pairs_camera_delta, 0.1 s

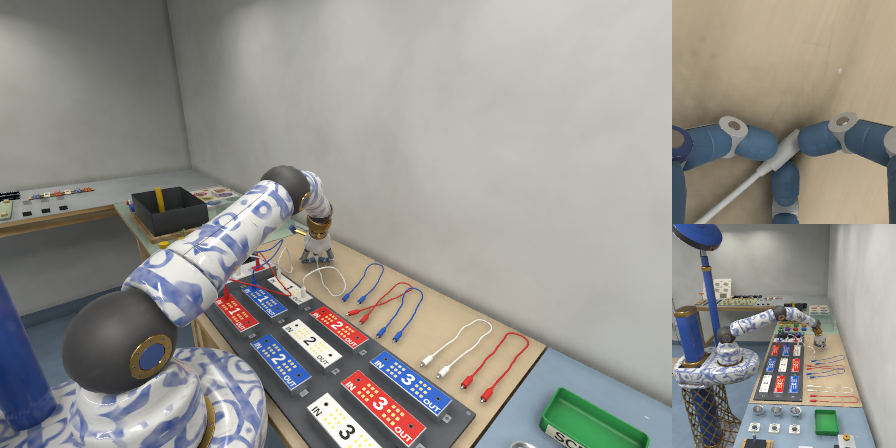R -69 122 1122, -9 64 77, 80 -41 44, 16, tips 0 -13 132, 16 9 132, -13 9 132. Base. Camera 538, 1 -93 -37

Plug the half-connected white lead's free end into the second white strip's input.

position x=-1 y=+10 z=+3 rotation rx=-0.8 ry=-0.2 rz=+0.3 grip=-8 thumb thumb_x=+0 thumb_y=+4 thumb_z=-2 index index_x=-6 index_y=-3 index_z=-3 middle middle_x=+4 middle_y=-4 middle_z=-2 | base forward=+0 left=+0 turn_left=+0.0
